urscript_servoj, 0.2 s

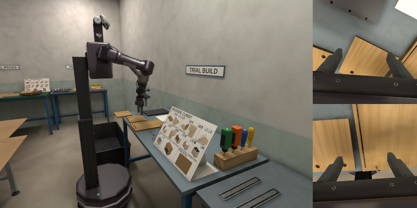R joints 72 22 -114 97 -62 -19 165, 365 -68 115, -1 0 -100, -4 -100 0, 90. L joints 86 22 -124 88 -54 -3 -5, 458 113 140, 0 0 -100, 32 -95 0, 90. Torso joints 925. Base. Camera -88 -1439 556, 40 88 -24, 91 -41 0
servoj([1.2640, 0.3887, -1.9858, 1.6919, -1.0740, -0.3395, 2.8859]) # right
rq_move(47) # right
servoj([1.5006, 0.3782, -2.1722, 1.5391, -0.9423, -0.0567, -0.0794]) # left
rq_move(45) # left
set_torso([0.925])
set_base([0.000, 0.000, 0.0000])

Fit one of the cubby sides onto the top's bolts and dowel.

servoj([1.1403, 0.2906, -1.9162, 1.6369, -1.1250, -0.4381, 2.9340]) # right
servoj([1.4073, 0.2899, -2.1635, 1.4114, -0.9160, -0.0708, -0.2508]) # left
set_base([0.000, 0.000, 0.0001])
